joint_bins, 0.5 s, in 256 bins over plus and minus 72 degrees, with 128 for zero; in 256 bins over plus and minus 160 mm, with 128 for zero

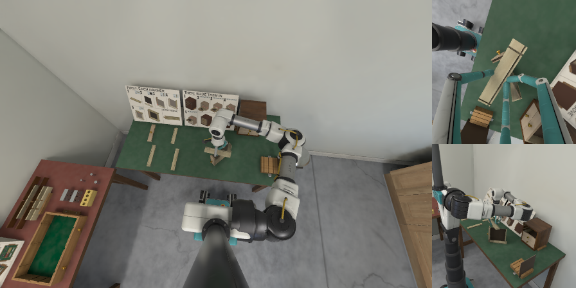R joints 79 22 -87 101 -99 92 -94, 412 35 207, -4 -1 -100, 99 -12 -4, 25, tips 0 -33 199, 5 10 196, -6 10 195. Torso joints 479. Base. Camera 37 2 1180, 39 5 -92, 12 -99 0

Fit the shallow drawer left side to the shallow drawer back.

129 129 124 121 129 124 54 14 128 128 128 129 128 128 127 127 129 128 128 128 128
